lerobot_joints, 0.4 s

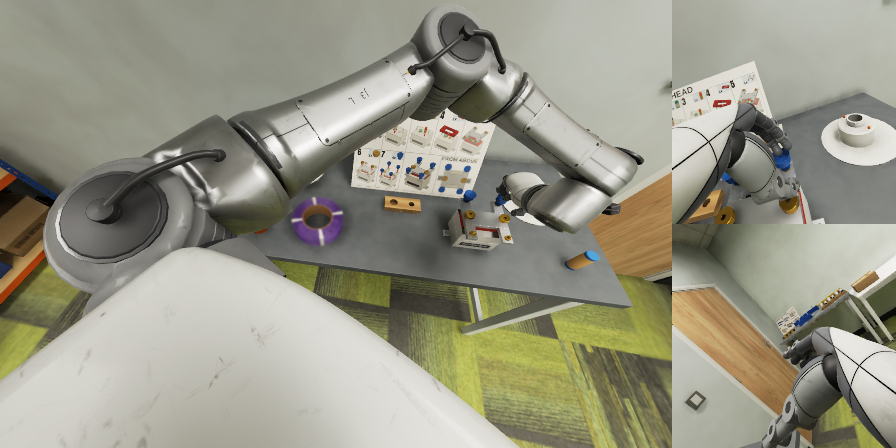R joints 164 91 113 140 -61 -89 -116, 377 -478 327, 94 30 -17, 31 -95 7, 104, tips 9 -10 133, 25 112 135, 7 113 135, -11 113 131. L joints 99 12 -100 70 -126 77 -47, 707 -101 144, 34 -13 -93, -77 -60 -20, 39, tips 14 -23 134, 26 -78 135, 8 -79 134, -11 -43 71. Torso joints 785. Base. Head 38 57. Camera 108 41 621, 43 34 -83, 62 -79 0
{"right_j1.pos": 164.4, "right_j2.pos": 90.9, "right_j3.pos": 113.0, "right_j4.pos": 140.0, "right_j5.pos": -60.9, "right_j6.pos": -88.9, "right_j7.pos": -116.2, "right_grip.pos": 100, "right_thumb_x.pos": 8.8, "right_thumb_y.pos": -10.0, "right_thumb_z.pos": 133.1, "right_index_x.pos": 24.9, "right_index_y.pos": 112.2, "right_index_z.pos": 134.9, "right_middle_x.pos": 6.5, "right_middle_y.pos": 112.7, "right_middle_z.pos": 135.3, "right_ring_x.pos": -11.4, "right_ring_y.pos": 113.1, "right_ring_z.pos": 131.3, "left_j1.pos": 99.2, "left_j2.pos": 11.7, "left_j3.pos": -100.0, "left_j4.pos": 69.9, "left_j5.pos": -125.7, "left_j6.pos": 77.1, "left_j7.pos": -47.1, "left_grip.pos": 38, "left_thumb_x.pos": 14.1, "left_thumb_y.pos": -23.2, "left_thumb_z.pos": 134.2, "left_index_x.pos": 25.8, "left_index_y.pos": -78.1, "left_index_z.pos": 135.1, "left_middle_x.pos": 7.6, "left_middle_y.pos": -78.6, "left_middle_z.pos": 134.4, "left_ring_x.pos": -10.7, "left_ring_y.pos": -43.3, "left_ring_z.pos": 71.3, "t1.pos": 784.8, "forward.pos": 0.0, "left.pos": 0.0, "turn_left.pos": 0.0, "pan.pos": 38.1, "tilt.pos": 56.5}

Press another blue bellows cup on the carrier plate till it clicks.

{"right_j1.pos": 164.5, "right_j2.pos": 90.9, "right_j3.pos": 113.4, "right_j4.pos": 139.9, "right_j5.pos": -60.5, "right_j6.pos": -88.4, "right_j7.pos": -116.3, "right_grip.pos": 100, "right_thumb_x.pos": 8.8, "right_thumb_y.pos": -9.9, "right_thumb_z.pos": 133.1, "right_index_x.pos": 24.9, "right_index_y.pos": 112.2, "right_index_z.pos": 134.9, "right_middle_x.pos": 6.5, "right_middle_y.pos": 112.7, "right_middle_z.pos": 135.4, "right_ring_x.pos": -11.4, "right_ring_y.pos": 113.0, "right_ring_z.pos": 131.4, "left_j1.pos": 98.2, "left_j2.pos": 11.1, "left_j3.pos": -100.2, "left_j4.pos": 68.8, "left_j5.pos": -125.9, "left_j6.pos": 76.2, "left_j7.pos": -47.3, "left_grip.pos": 37, "left_thumb_x.pos": 14.0, "left_thumb_y.pos": -22.5, "left_thumb_z.pos": 134.3, "left_index_x.pos": 25.8, "left_index_y.pos": -77.9, "left_index_z.pos": 135.1, "left_middle_x.pos": 6.9, "left_middle_y.pos": -78.6, "left_middle_z.pos": 135.7, "left_ring_x.pos": -10.7, "left_ring_y.pos": -43.3, "left_ring_z.pos": 71.4, "t1.pos": 784.0, "forward.pos": -0.1, "left.pos": 0.1, "turn_left.pos": 0.0, "pan.pos": 37.9, "tilt.pos": 56.5}
